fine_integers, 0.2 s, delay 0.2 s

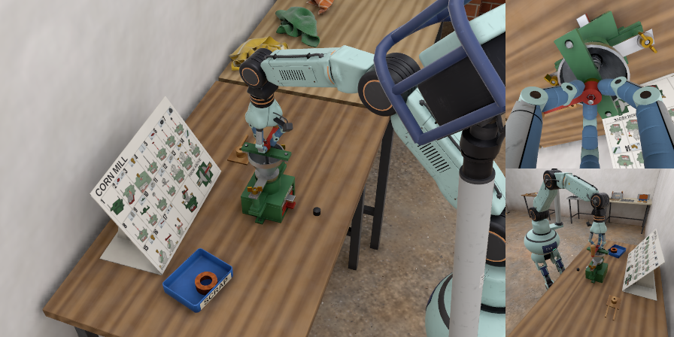R 600 71 1034, 4 -7 -100, 52 85 -4, 18, tips 0 -15 146, 16 10 146, -15 9 146. Base. Camera -318 901 2075, 56 -48 -67, -68 -73 -6
60008,7082,103444,8330,29650,-909,1802,0,-1516,14602,1576,993,14583,-1481,883,14631,0,0,0

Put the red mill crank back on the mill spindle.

60011,7079,103484,8327,29642,-938,1667,0,-1664,14600,1631,1053,14585,-1589,899,14634,9,-6,-2
